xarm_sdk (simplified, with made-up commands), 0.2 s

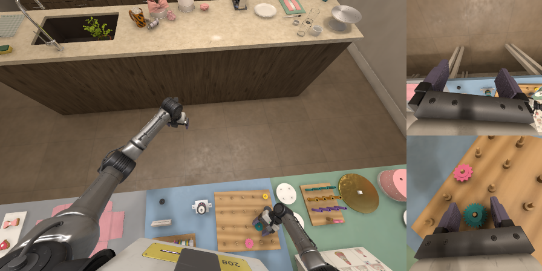R 67 -342 43, -61 51 -60, 64 77 0, 61. L 543 202 273, 0 0 -100, 0 -100 0, 94. Base. Camera 215 8 1002, 36 5 -93, 15 -99 0
right.set_servo_cartesian([66.9, -342.3, 42.6, 179.7, -53.0, 140.5])
right.set_gripper_position(551)
left.set_servo_cartesian([542.5, 201.9, 272.6, -180.0, 0.0, 0.0])
left.set_gripper_position(850)
base.move(0.0, 0.0, 0.0)

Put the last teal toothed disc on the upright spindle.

right.set_servo_cartesian([66.6, -342.7, 41.0, 179.7, -52.9, 140.5])
right.set_gripper_position(388)
base.move(0.0, 0.3, 0.0)
